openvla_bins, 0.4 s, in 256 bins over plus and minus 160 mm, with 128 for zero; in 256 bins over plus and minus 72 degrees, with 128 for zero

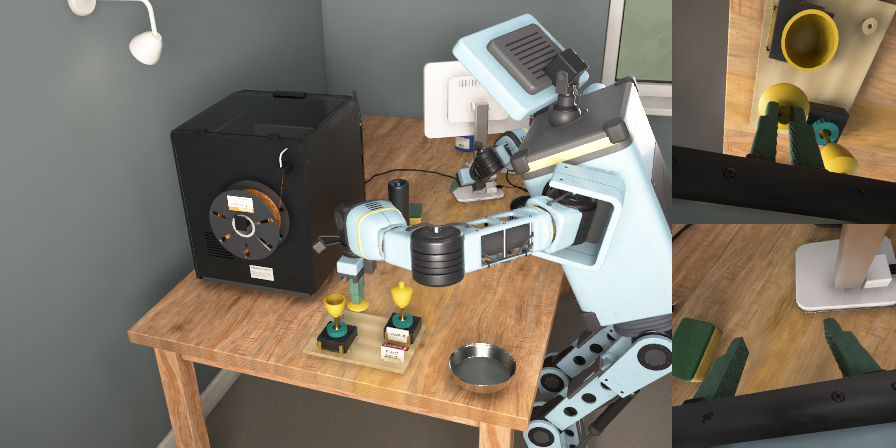R 418 -125 2281, -16 26 95, 96 -19 22, 76. L 51 169 1651, 5 88 47, 40 -45 80, 12. Base. Camera 1082, -7 -88 -46

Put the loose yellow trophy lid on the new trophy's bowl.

128 128 128 128 128 128 176 89 103 139 128 128 128 0 128 128 128
